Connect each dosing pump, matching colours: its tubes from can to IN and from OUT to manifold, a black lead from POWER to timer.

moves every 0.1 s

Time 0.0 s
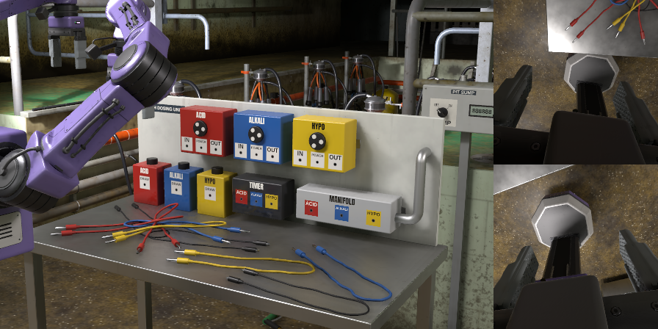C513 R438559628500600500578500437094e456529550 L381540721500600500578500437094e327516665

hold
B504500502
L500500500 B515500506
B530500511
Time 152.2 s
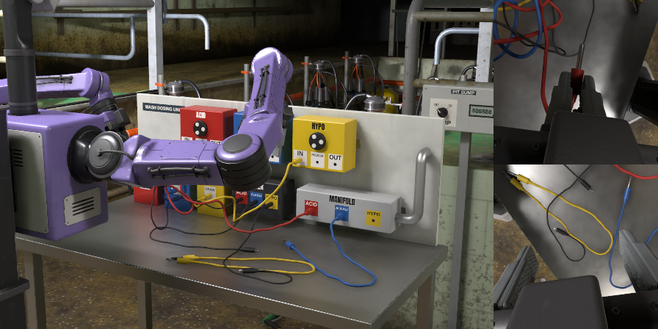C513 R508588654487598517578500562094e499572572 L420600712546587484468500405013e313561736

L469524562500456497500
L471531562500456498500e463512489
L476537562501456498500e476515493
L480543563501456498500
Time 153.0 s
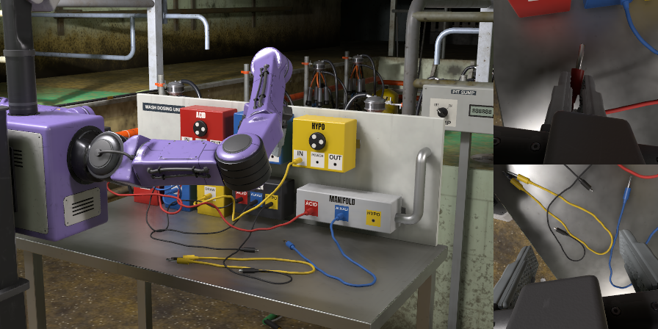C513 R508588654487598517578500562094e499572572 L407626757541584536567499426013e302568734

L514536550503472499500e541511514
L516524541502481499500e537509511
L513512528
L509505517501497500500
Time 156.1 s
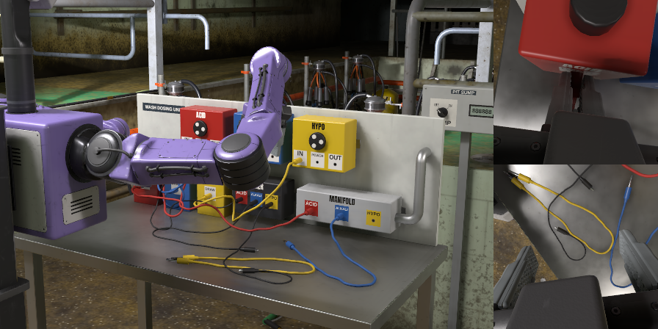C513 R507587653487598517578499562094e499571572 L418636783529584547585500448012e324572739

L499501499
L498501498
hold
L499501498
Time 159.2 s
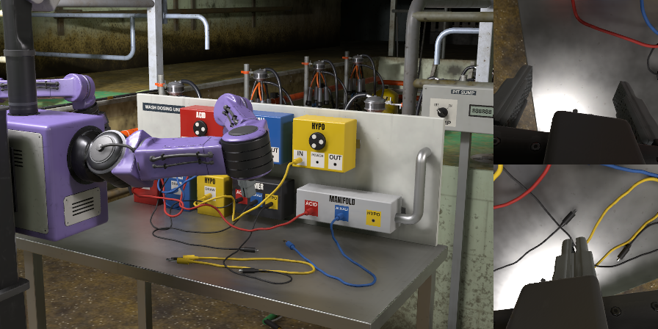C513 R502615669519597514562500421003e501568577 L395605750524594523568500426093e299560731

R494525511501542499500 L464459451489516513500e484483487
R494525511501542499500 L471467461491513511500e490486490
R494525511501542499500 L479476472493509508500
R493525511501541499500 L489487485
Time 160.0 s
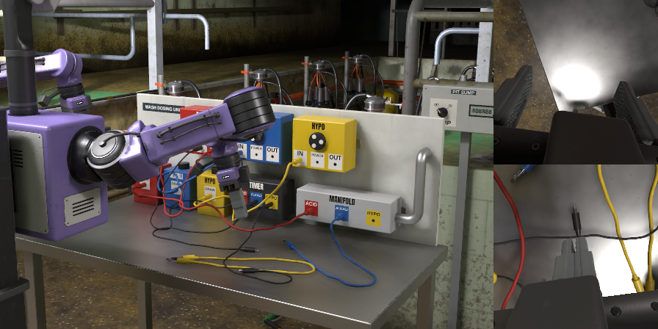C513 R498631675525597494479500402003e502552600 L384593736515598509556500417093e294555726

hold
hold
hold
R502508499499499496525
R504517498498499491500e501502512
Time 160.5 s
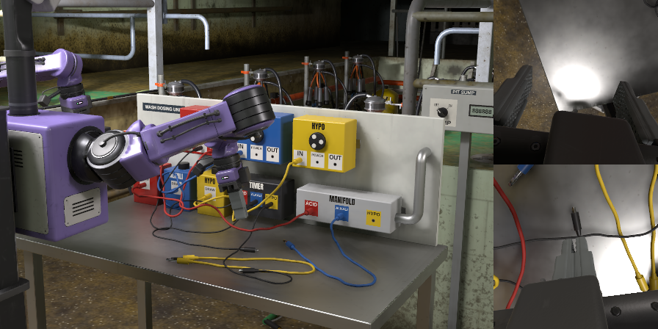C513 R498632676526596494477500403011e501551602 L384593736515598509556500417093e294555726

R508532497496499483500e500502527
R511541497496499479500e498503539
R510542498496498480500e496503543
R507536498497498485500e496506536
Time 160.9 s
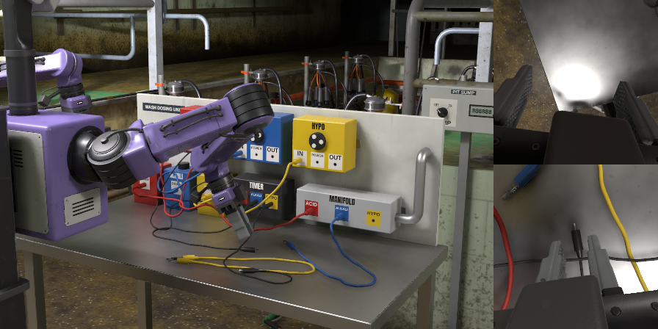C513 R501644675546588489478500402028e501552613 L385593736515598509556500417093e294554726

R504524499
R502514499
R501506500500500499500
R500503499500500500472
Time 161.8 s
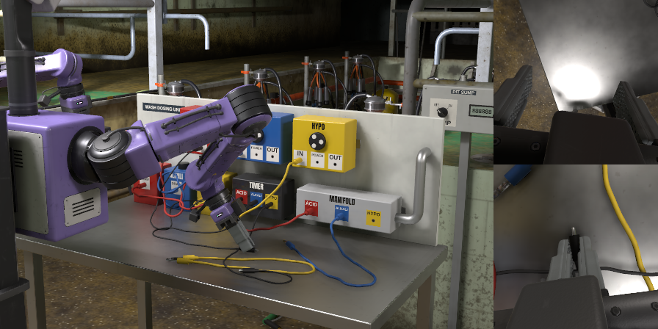C513 R502651674553584488479500402011e500554619 L385593736515598509556500417093e294555726

hold
R507495498500500497500
R516487496499499495500
R527471495498495490500e501491482
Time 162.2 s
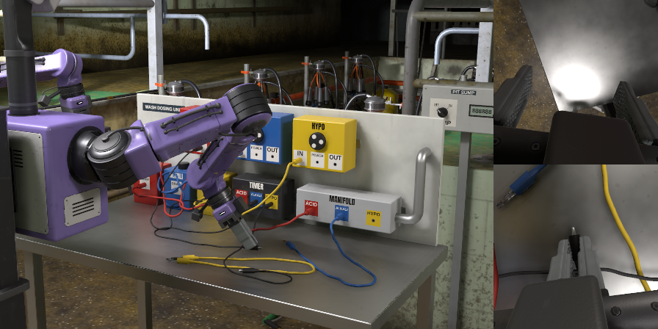C513 R505649674556582488480500402011e500553618 L384593736515598509556500417093e294555726

R531456497498490487500e501487472
R523441502499483488500e500485461
R509432510499476491500e499488455
R494429520499471498500
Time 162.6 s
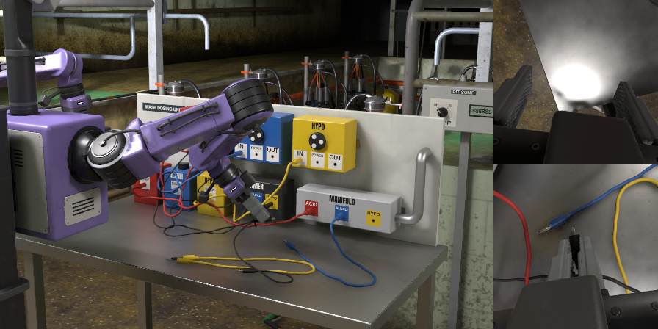C513 R512628675567574502502500400011e500549606 L385593736515598509556500417093e294554727

R484432528499467503500
R477439539498464507500
R474447548497462509500
R477460559497461507500
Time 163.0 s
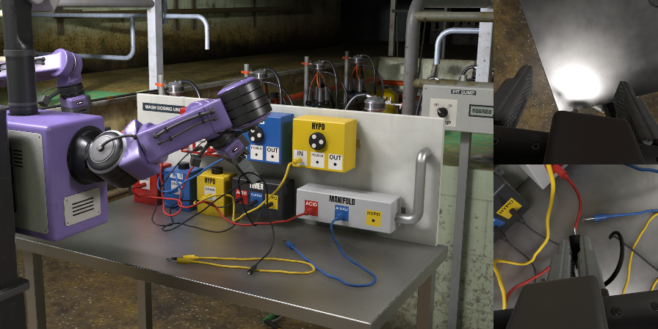C513 R505607689554580526544499410011e499547595 L385593736515598509556500417093e294554726

R481472568497461506500e500497524
R487485573499462503500e502502534
R493493573500465502500e502505539
R500498563501473500500e500505536
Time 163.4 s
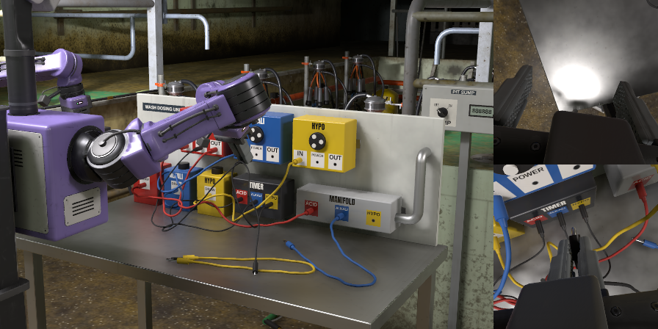C513 R501601714535583544579499438011e499546606 L385593736515598509556500417093e294554726

R505500550501482500500
R507501533501491500500
R506501520
R504502509
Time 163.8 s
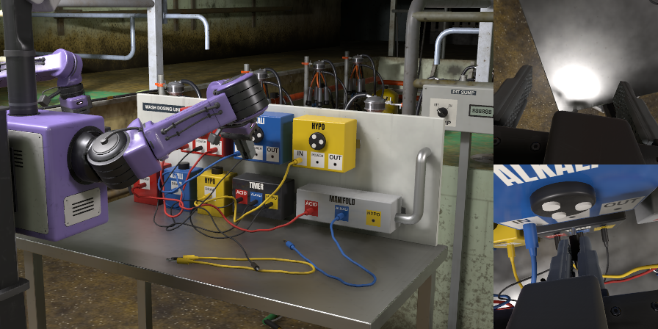C513 R503601725530582549585500448011e498547615 L384593736515598509556500417093e294555726

hold
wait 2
R500500500
hold
hold
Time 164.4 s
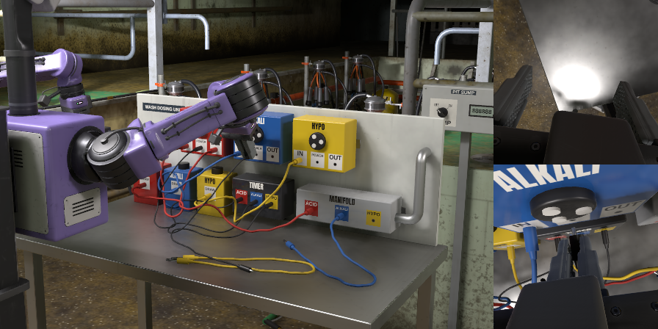C513 R503601726530582549585500448011e498547616 L384593736515598509556500417093e294555726

R501500501
R503501504
R505501507
R506501510
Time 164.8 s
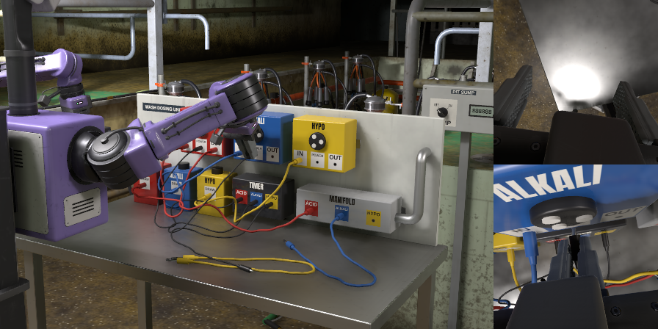C513 R504601727530582549585500448011e498547617 L384593736515598509556500417093e294555726

R505500508
R503500505
hold
hold
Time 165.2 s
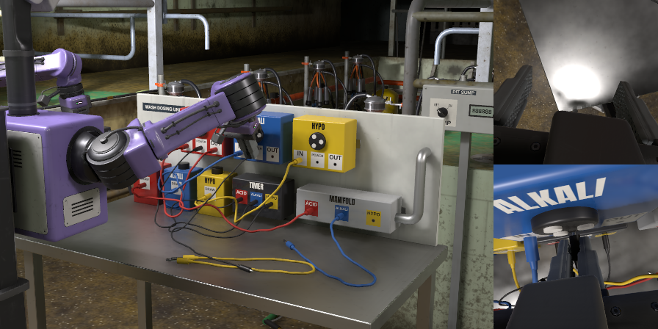C513 R505601728529583548585500448011e498547619 L384593736515598510556500417093e294555726

R504500505
R505500507
hold
hold
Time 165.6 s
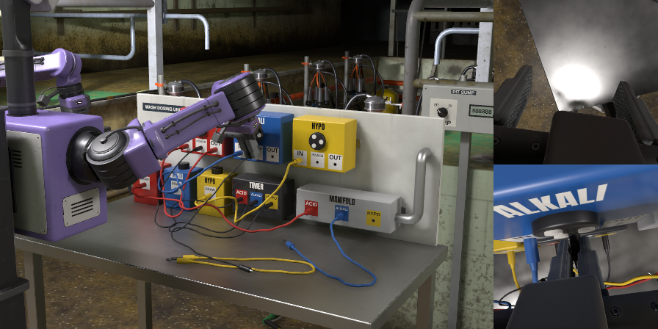C513 R505601728529583547585500448011e497547620 L384593736515598510556500417093e294555726

R504500506502500499500
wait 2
R507500511
R510500515
hold
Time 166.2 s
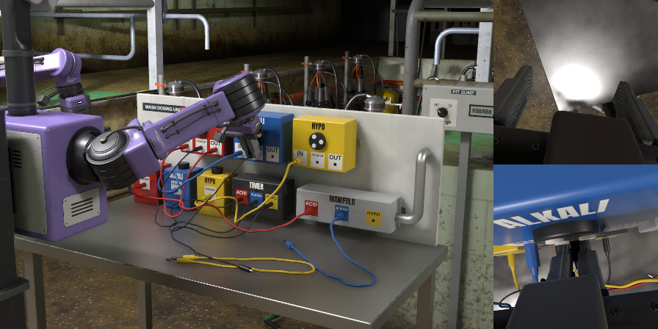C513 R506601730529584547585500448011e497547621 L384593735515598510556500417093e294555727

hold
R507501511
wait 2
R503501504
R499501498e504502490
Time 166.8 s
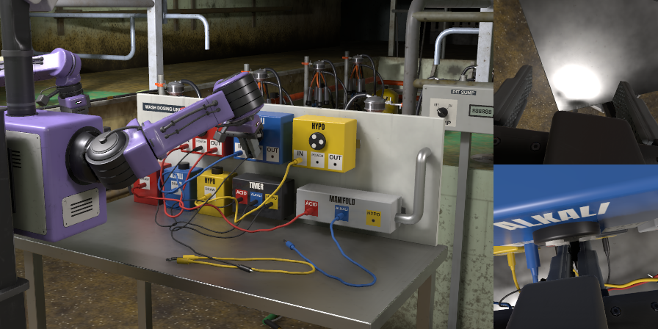C513 R506601730529583547585500448011e497547622 L384593735515598510556500417093e294555726

R498501497
hold
hold
R499500498
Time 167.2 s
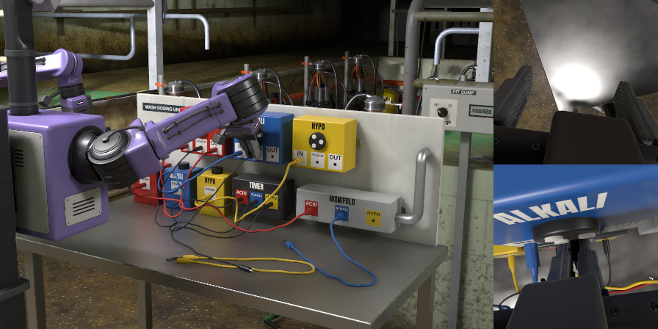C513 R506601730530582549585500448011e498548619 L385593736515598509556500417093e294554727

L500500500500501500500
hold
hold
R500499499500500500500
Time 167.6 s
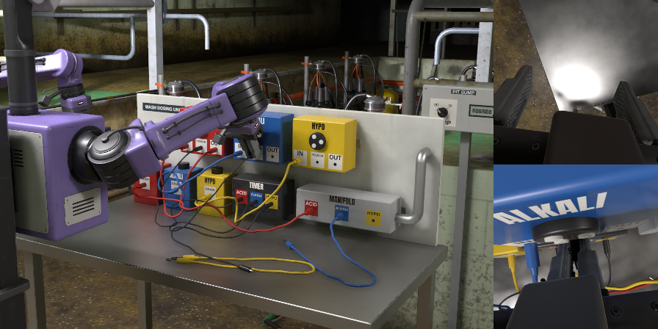C513 R506601730530582549585500448011e498548619 L385594737515599509555500416093e294554727

hold
hold
hold
R500500499
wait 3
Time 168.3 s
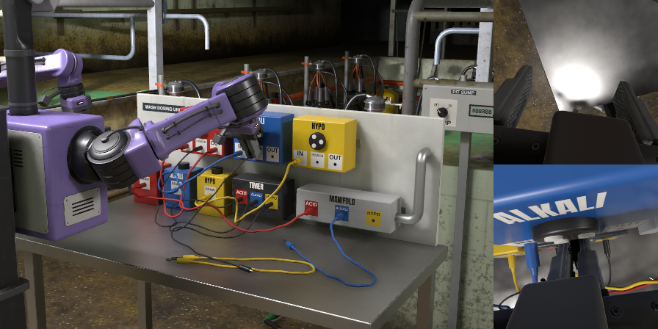C513 R506601730530582550585500448011e498548619 L385593736515598509555500416093e294554727

R500500499500500500519
hold
R499500498
R499500498499500500500
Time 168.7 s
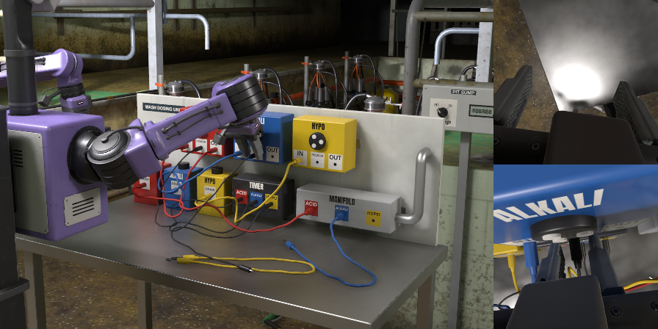C513 R506601729530582550585500448030e498548619 L385593736515598509555500416093e294554727

hold
R498497497
R496493495
R494485488
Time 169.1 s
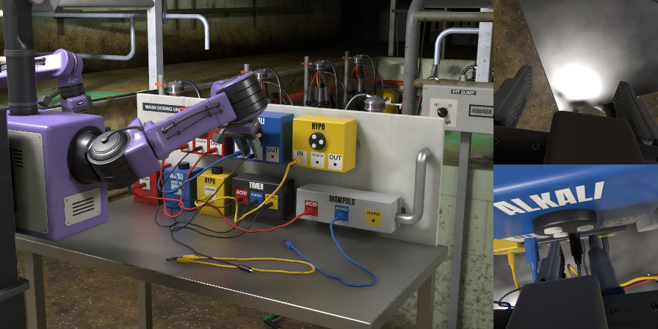C513 R505600728530582549585500448030e498547618 L385594736515598509555500416093e294554727

R493478480499498501500
R499477470497492502500
R509481460495485503477
R522490452492478504500e513524455
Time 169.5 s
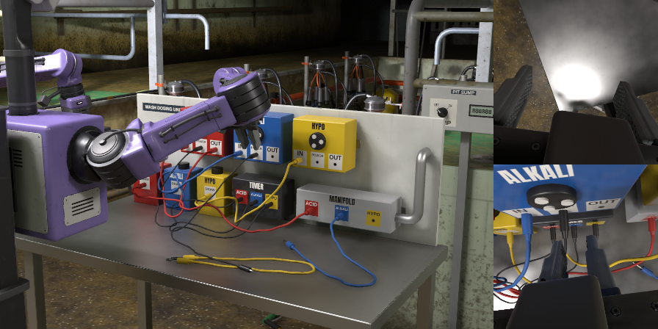C513 R505593717523584549591500458009e499547609 L384593736515598509555499416093e294554727

R532497446489472504500
R537506443487468503500
R538512443486466502500
R535523446486466501500
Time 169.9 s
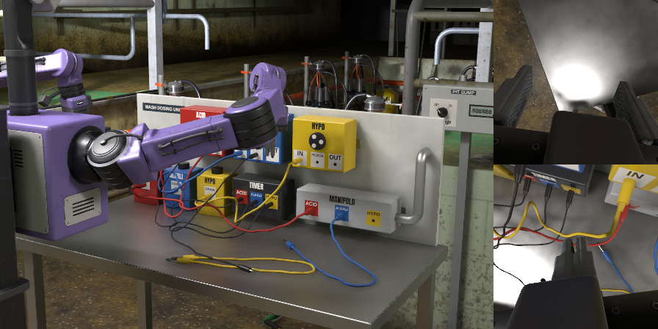C513 R518595697503591540600499495003e503557594 L385593736515598509555500416093e294555727

R533534450486467500500
R529547456488471499500
R525556464491477499500
R519562473494485499500
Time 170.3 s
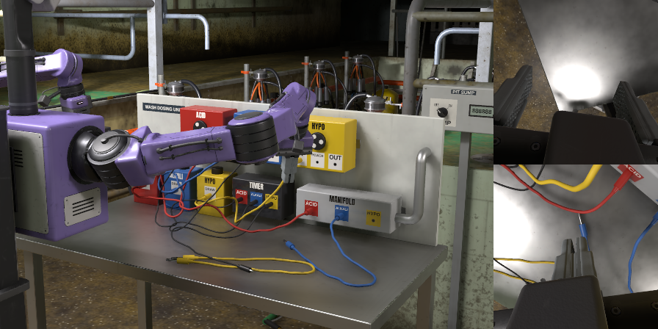C513 R527611682492596527596500529003e503563589 L385593736515598509555500416093e294555727

R513563481
R508555488498497499500
R504541494
R502524497e501509499
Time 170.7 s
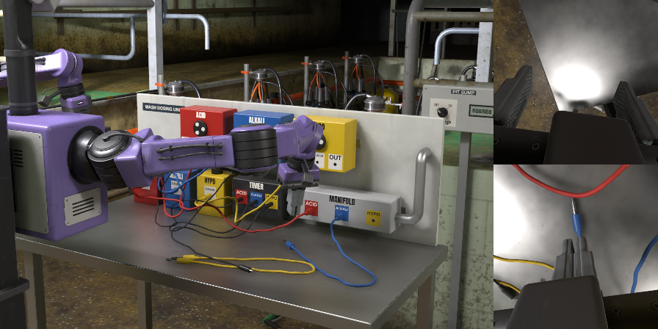C513 R530630678491597524594500533003e504568587 L385593736515598509555500416093e294554727

R500511499
hold
hold
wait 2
R500501500501500500500
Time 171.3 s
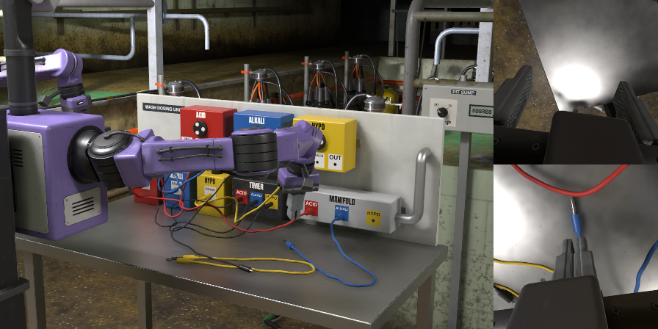C513 R530631678491597524594500533003e504570587 L385593736515598509555500416093e294554727

R500506502504500501500
R499515504509500503500
R497527508517500506500
R496535509522499508525
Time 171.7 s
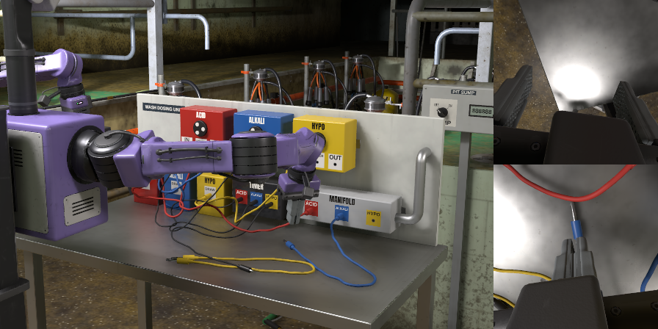C513 R530636680488594533594500533003e504572585 L385593736515598509555500416093e294554727

R497534509522500508500
R498526506517500506500
R499514504510500503500
hold
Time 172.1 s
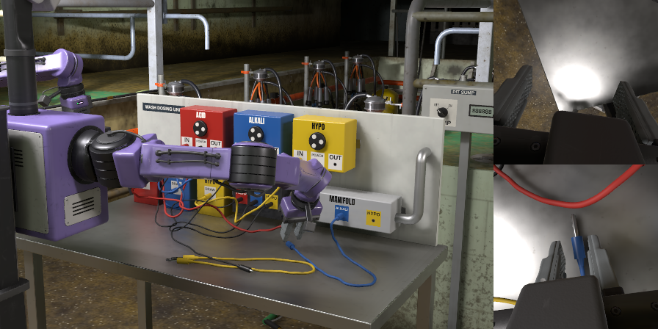C513 R529646682481583552594501534028e503576581 L385593736515598509555500416093e294554727

hold
R500500500
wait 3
R500503499
R500507499
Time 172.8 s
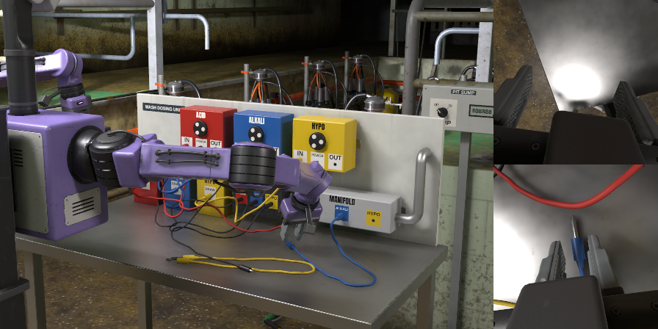C513 R529646682481582553594500534028e503576581 L385593736515598509555500416093e294554727

R500511499
R500512500
R500511500
R500508500
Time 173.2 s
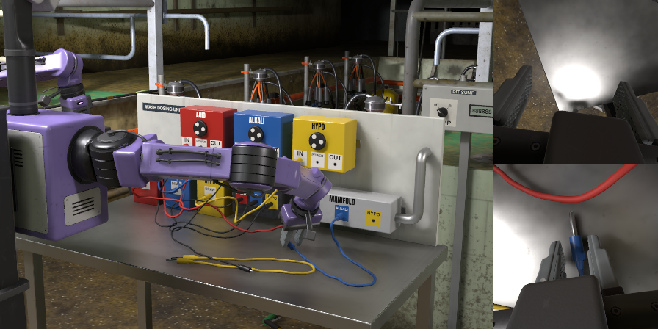C513 R529650682481582553594500534028e503577582 L385593736515598509555500416093e294554727

hold
hold
hold
R500500500500500500472
